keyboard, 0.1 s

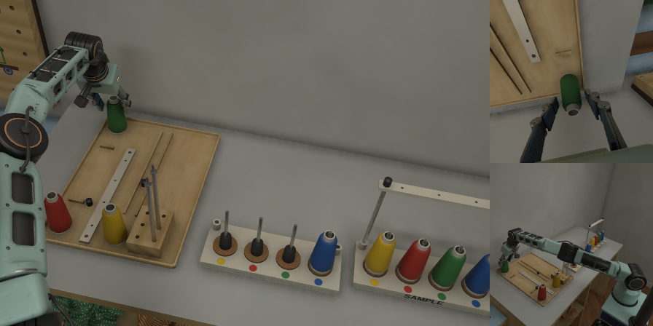R -304 927 1094, 5 92 40, -99 1 11, 63. Base. Camera 1028, 4 72 69, 100 -6 0

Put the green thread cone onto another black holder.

> x27
